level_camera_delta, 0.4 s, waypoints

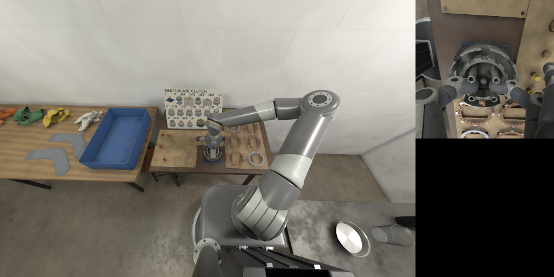R 33 798 430, 0 100 0, 2 0 100, 16, tips 0 -22 158, 30 106 171, 0 17 160, -30 106 171. Camera 875, 0 84 55, 100 0 0

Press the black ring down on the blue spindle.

R500501500500500500499t500499500i500500500m500499500r500500500
